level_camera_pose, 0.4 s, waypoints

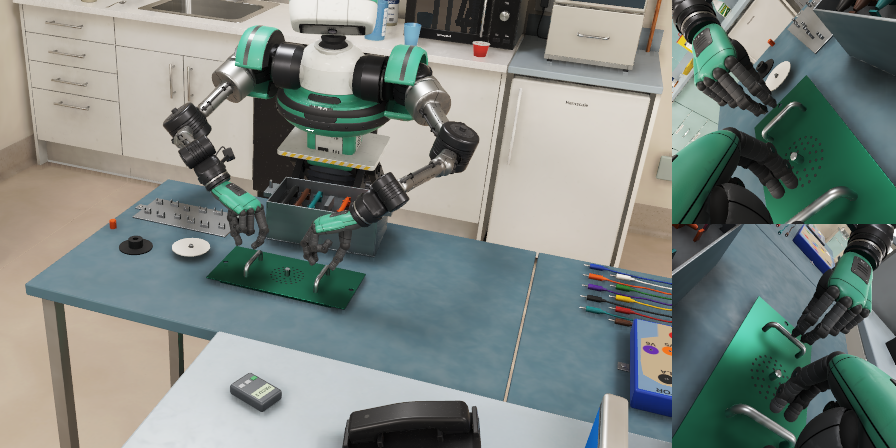R -145 832 1557, 7 99 -15, 92 -13 -38, 28, tips 15 25 125, 24 68 126, 6 69 125, -10 40 66, -21 39 60. L 23 835 1490, -16 98 -10, 94 12 -32, 27, tips 14 -26 125, 24 -68 126, 6 -68 126, -10 -40 66, -22 -39 60. Base. Camera 1750, 3 45 89, 100 -6 0
R464708639507599485592487462028t500500500i500500500m500500500r500500500l500500500 L506709623484598490594512468027t500500500i500500500m500500500r500500500l500500500 B500500500

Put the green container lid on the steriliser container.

R467709636508598483594487469028m501500500
